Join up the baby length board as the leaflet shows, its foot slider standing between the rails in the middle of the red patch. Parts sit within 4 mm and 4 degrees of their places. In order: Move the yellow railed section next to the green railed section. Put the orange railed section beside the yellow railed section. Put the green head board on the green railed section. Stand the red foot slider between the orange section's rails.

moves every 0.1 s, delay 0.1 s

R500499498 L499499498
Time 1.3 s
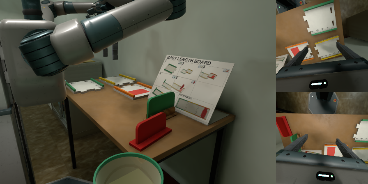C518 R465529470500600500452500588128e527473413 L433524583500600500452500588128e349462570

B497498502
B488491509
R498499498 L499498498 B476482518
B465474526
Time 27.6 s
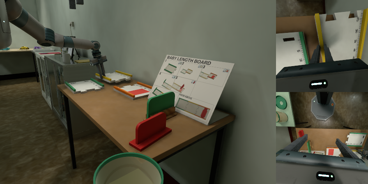C518 R440476434500600500451500587128e502420377 L429586605517597515576477561017e351505541

L497478436500503498500
L495481430500503498500
L494484427500503498500
L492487426
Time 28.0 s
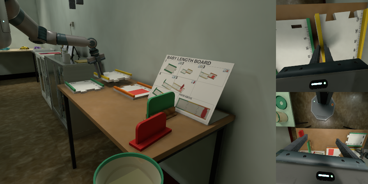C518 R440476434500600500451500587128e502420377 L428580584518597515577476559017e336500542

L491490425
L490493426500502499500
L489495426
L489497426
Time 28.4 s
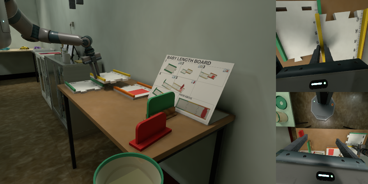C518 R440476434500600500451500587128e502420377 L425578561518597515578476557017e328498541

L488497426
L488498426500502498500
L488499426
L487501426
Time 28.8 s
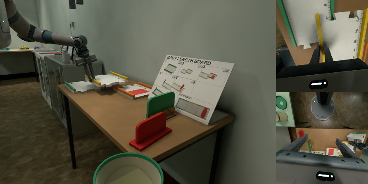C518 R440476434500600500451500587128e502420377 L422578541519597515579476557017e326499540

L488502426
L488504428499501499500
L489505432
L490505438500502499500
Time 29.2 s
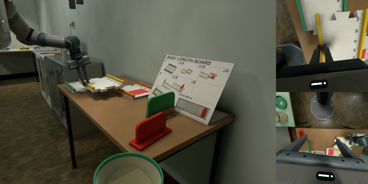C518 R440476434500600500451500587128e502420377 L418579519519597514579476556017e326505538

L492504447
L493504458
L495502469
L497501480
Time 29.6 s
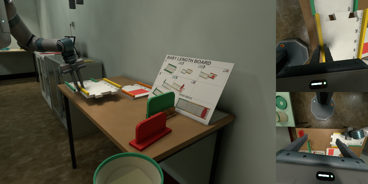C518 R440476434500600500451500587128e502420378 L415581501519597514580477555017e328514534

hold
L499498495
hold
hold
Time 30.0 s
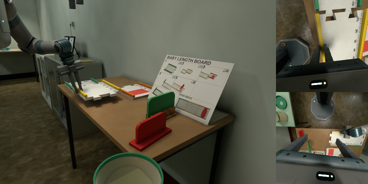C518 R440476434500600500451500587128e502420378 L414582496519597513580477555017e330517532

hold
hold
hold
L501498499
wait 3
L498500505
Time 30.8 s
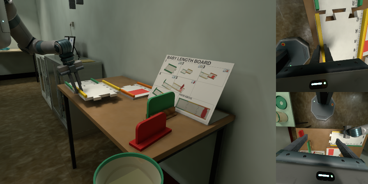C518 R440476434500600500451500587128e502420378 L414582496519597513580477555017e330517532

L497503510500500499500
L495507514
L496509515
L498508512
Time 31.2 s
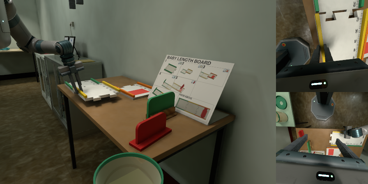C518 R440476434500600500451500587128e502420378 L413585499518598512581479555017e328515533

L500507509
hold
hold
hold
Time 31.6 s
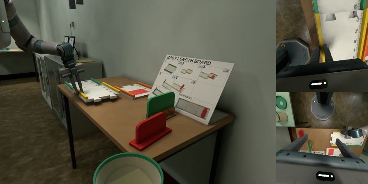C518 R440476434500600500451500587128e502420377 L413588502518598512581479555017e326513533

hold
L501499500
L501501500
L503502501
L504501502
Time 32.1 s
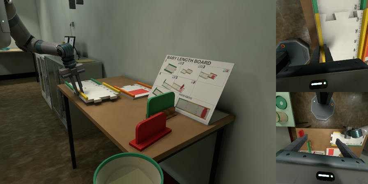C518 R440476434500600500451500587128e502420377 L413588503518598512581478555017e326514533

L503501501
L501501499
hold
hold
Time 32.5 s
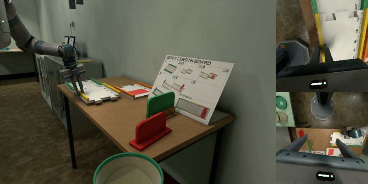C518 R440476434500600500451500587128e502420378 L414589503518598512580478555017e327514533

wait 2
L499500499
L499503499501500499500
L499505499
L499505499
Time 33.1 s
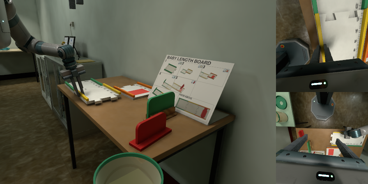C518 R440476434500600500451500587128e502420378 L413590503518598512581478555017e326515533

L499503500
L499502500
hold
hold
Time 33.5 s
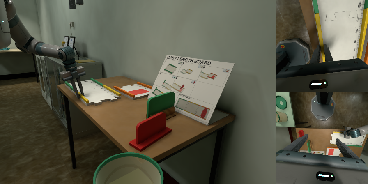C518 R440476434500600500451500587128e502420378 L413593503517598512581479555017e326515532

hold
L500499500500500500515
hold
hold
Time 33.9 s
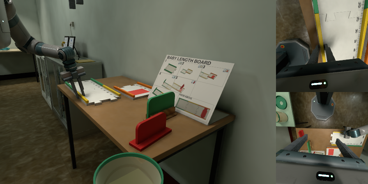C518 R440476434500600500451500587128e502420378 L413593503517598512581479555032e326515532

hold
L499498499
L500489499
L502478499
L514468504
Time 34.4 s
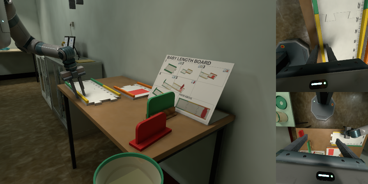C518 R440476434500600500451500587128e502421378 L413591504517598512581479555032e326515532

L529465509
L547470517500499500500
L560478521
L567486524501499500500
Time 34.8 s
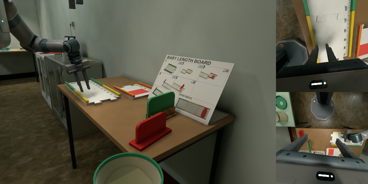C518 R440476434500600500451500587128e502420378 L423582507517598512580479556032e332514534

L570491525501499499500
L571494526
L572496526501499499500
L572497527501499499500
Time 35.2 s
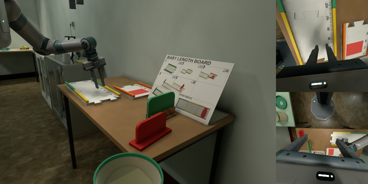C518 R440476434500600500451500587128e502420378 L445579515517598512580479556032e350519534

L571498526
L564498524501499499500
L555498520
L541498515501499499500
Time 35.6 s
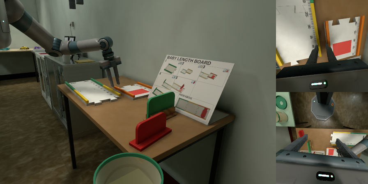C518 R440476434500600500451500587128e502420378 L467579524517598512579479557032e370520531

L529499510
L516499505
hold
hold
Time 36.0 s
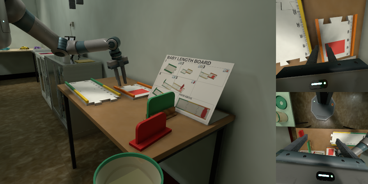C518 R440476434500600500451500587128e502420378 L476579527517598513579478558032e380520529

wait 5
L499499499
hold
hold
L499509499
L499519499
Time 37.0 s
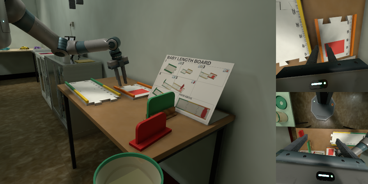C518 R440476434500600500451500587128e502420378 L476579527518597513579478558032e380520529

L499528498
L500530499
L500526499
L499521499
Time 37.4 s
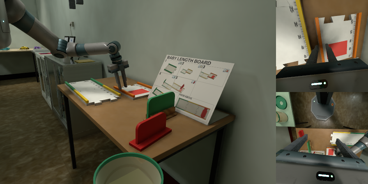C518 R440476434500600500451500587128e502420378 L476587527518598513579478558032e379522527

L500513499501500499500
L500508499
hold
hold
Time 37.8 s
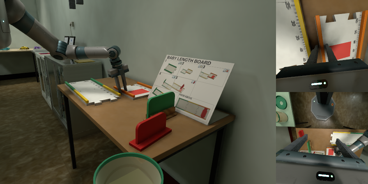C518 R440476434500600500451500587128e502420378 L476592528518597514579477558032e379524525

hold
L499499498500500500468
hold
hold
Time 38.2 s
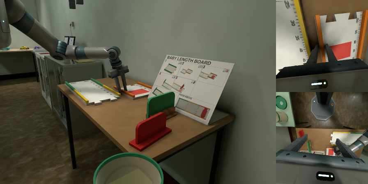C518 R440476434500600500451500587128e502420378 L476593528518597514579477557019e379525525

hold
hold
L499496499
L499492499
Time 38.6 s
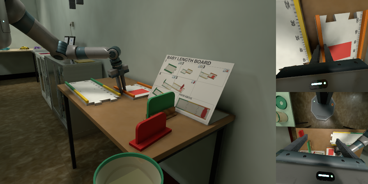C518 R440476434500600500451500587128e502420378 L476593528518598513579478558017e379524525

L499487499
L500482499
L501482499
L501484499
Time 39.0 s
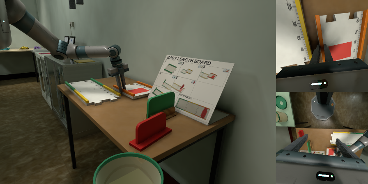C518 R440476434500600500451500587128e502420378 L476590527517598513579479558017e380524526

hold
L500493499502500497500
L500496499
hold
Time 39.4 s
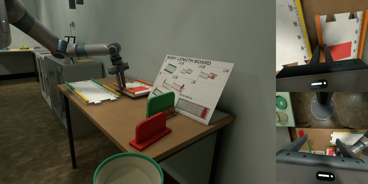C518 R440476434500600500451500587128e502420378 L476588527517598513579478558017e380523527

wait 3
L500496499
L501496499
hold
hold
L500496499
hold
hold
L495489496
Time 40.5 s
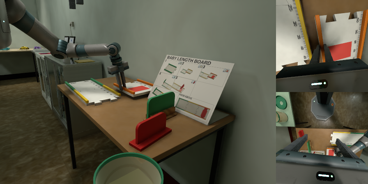C518 R440476434500600500451500587128e502420378 L476587527518597513579478558017e379523527

L489481492501499498500
L478472485
L469468478500498498500
L461469469
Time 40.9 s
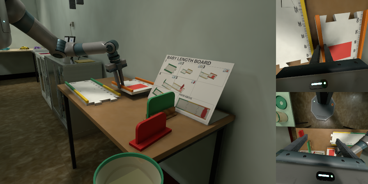C518 R440476434500600500451500587128e502420378 L472583525518597514578477558017e377522528

L456472462500498499500
L455478454
L458483448501499499500
L463489442
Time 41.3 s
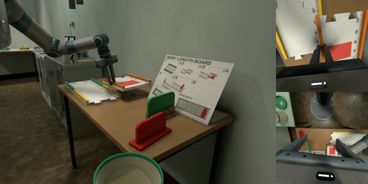C518 R440476434500600500451500587128e502420378 L457574512518597514576477560017e366522531

L470494437
L478499433500501499500
L485502431500502499500
L490506430e527517481
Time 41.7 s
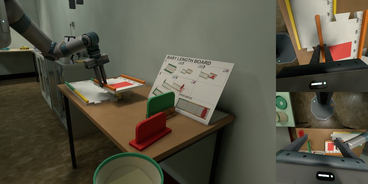C518 R440476434500600500451500587128e502420378 L450573495518597514576477560017e366526528

L494508430500503499500e535509484
L497509430e540504485
L499510431500504499500e544500484
L501510434e547498484
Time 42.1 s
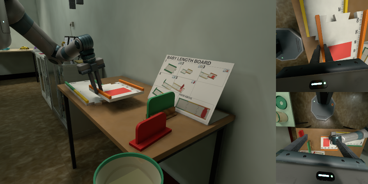C518 R440476434500600500451500587128e502420378 L448577473518597514578477559017e375531522

L501510438500503498500e545499481
L501508446500503498500e540500481
L501507454e534499482
L501504466501502498500
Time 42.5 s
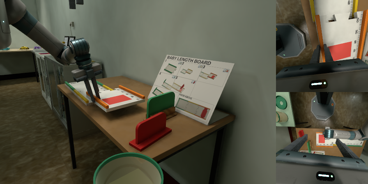C518 R440476434500600500451500587128e502420378 L448581452518597513579478556017e392531514

L500502476
hold
hold
hold
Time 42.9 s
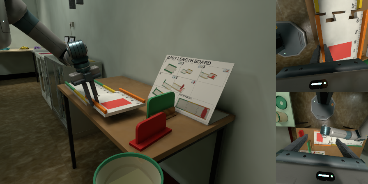C518 R440476434500600500451500587128e502420378 L448582447519597513580477556017e396531511

L500498499
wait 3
L498500504
L497503508501500499500
L496508512
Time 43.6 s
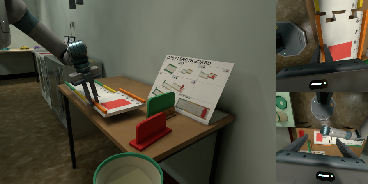C518 R440476434500600500451500587128e502420378 L448582447519597513580478556017e396532511

L497510513
L498510511
L500508508
L501505504
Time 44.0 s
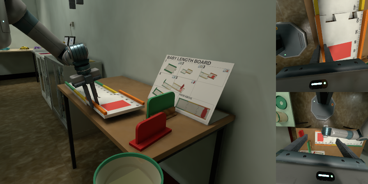C518 R440476434500600500451500587128e502420378 L447586451518598512580478556017e392531514

hold
hold
hold
hold
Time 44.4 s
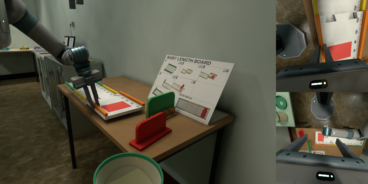C518 R440476434500600500451500587128e502420378 L448588452518598512580478556017e391531514

hold
L500499500
L500502500
L502502502
L503502502
L502501501
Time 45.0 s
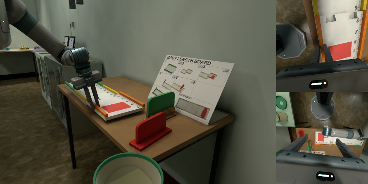C518 R440476434500600500451500587128e502420378 L448589452518598512580478556017e391531514

L500501499
hold
hold
hold
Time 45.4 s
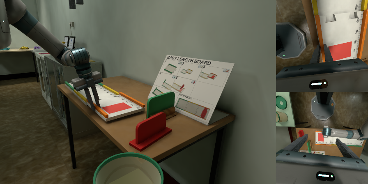C518 R440476434500600500451500587128e502420378 L448590452518598513580478555017e391532514

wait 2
L500500500500500499500
L500503500
L500505500
L499505500
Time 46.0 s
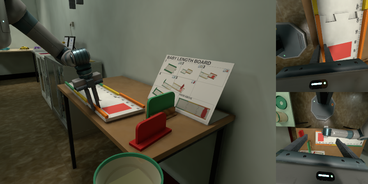C518 R440476434500600500451500587128e502420378 L448591452517598512580479556017e390532515

L499504500
L499502500
hold
hold
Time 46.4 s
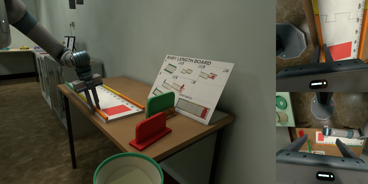C518 R440476434500600500451500587128e502420378 L448593453517598512580479556017e389532514

L500498500
hold
L500500500500500500515
hold
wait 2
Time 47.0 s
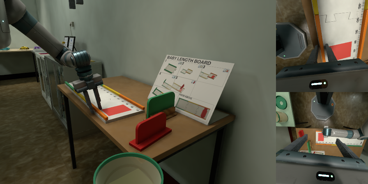C518 R440476434500600500451500587128e502420378 L448593453517598511581479556032e389532515

R503503495500502500500
R510509489500504500500
R520519479500508500500
R530528469500513500500
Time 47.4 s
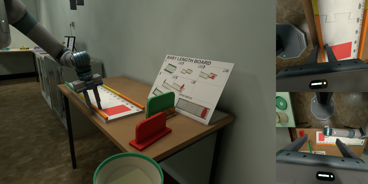C518 R442477433500600500454500589128e502421377 L448593453517598512580479556032e389532515

R539537460500516500500 L500493499
R545542455500519500500e527533436 L500481499
R549546451500520500500 L508468498499495501500
R550547450500521500500 L520457495498487502500e535482497
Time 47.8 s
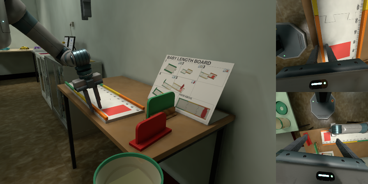C518 R454489421500600500470500595128e510429362 L448590453517598512580479556032e389532515

R550548450500521499500 L537453494497477503514e556467494
R550548449500522499500 L552454493497467504500e573450493
R551548450500522499500 L564458492496461504500e578438490
R550548450500521500500 L570463491495456504500e574438484
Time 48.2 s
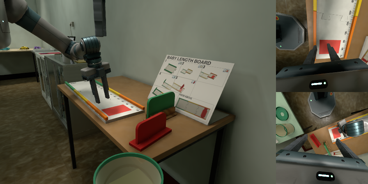C518 R470504405500600500493500600128e516442338 L460577451511599512564483575046e403523514

R550548450499521500500 L574466490494454503500e562452476
R549548450499521499500 L576469490494453502500
R547545453499520499500 L577472489494453501500
R542541457500519499500 L578475490494453500500
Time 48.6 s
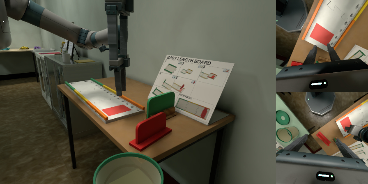C518 R487520390499600500516500599128e514454312 L484566448502600510521490597046e425507507

R535534465500515499500 L579480490494452498500
R526526473500512499500 L580486490495452497500
R517516483 L576493491496454497500
R509508491499504499500 L568499493497459497500
